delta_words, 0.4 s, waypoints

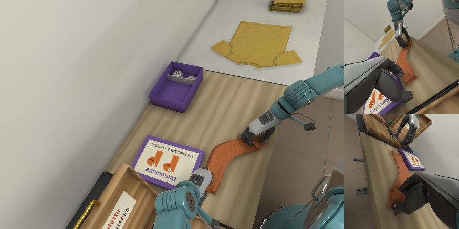R 186 748 428, -5 100 -1, -98 -5 -19, 29, tips 15 23 124, 21 67 126, 5 68 125. L -15 687 234, 0 100 0, -38 0 -92, 53, tips 15 -13 124, 21 -81 125, 4 -81 125. Base. Camera 1544, -12 78 61, 99 16 0

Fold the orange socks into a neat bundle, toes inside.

R left 7 down 2 near 1 tipright 1 close 16t500508500i500490500m500492500 L right 0 tipaway 0 open 1i500500500m500501500 B500500500
